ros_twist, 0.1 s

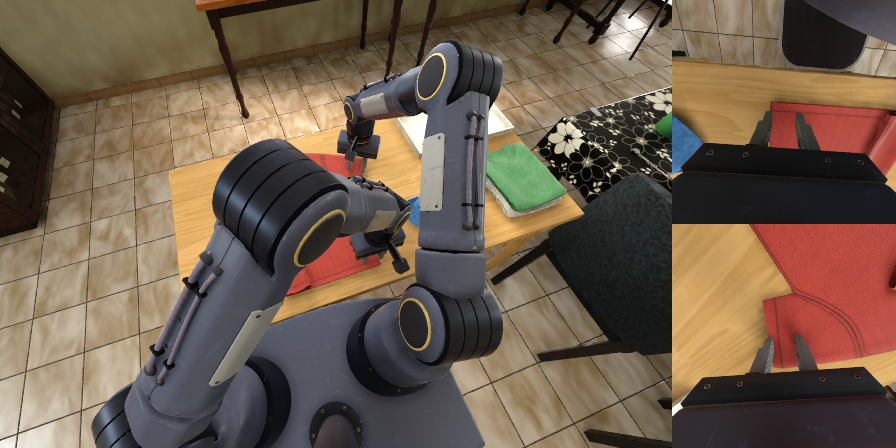R 565 -275 15, 1 0 -100, 53 85 0, 30. L 272 -201 39, 0 1 -100, 1 100 1, 32. Base. Camera 34 -24 726, 45 -16 -88, -33 -94 0

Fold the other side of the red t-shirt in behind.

right_twist: {linear: {x: 0.000, y: 0.000, z: 0.000}, angular: {x: 0.00, y: 0.00, z: 0.00}}
right_gripper: {position: 0.030}
left_twist: {linear: {x: -0.001, y: -0.004, z: -0.004}, angular: {x: 0.00, y: 0.00, z: 0.00}}
left_gripper: {position: 0.029}
cmd_vel: {linear: {x: 0.000, y: 0.000}, angular: {z: 0.00}}
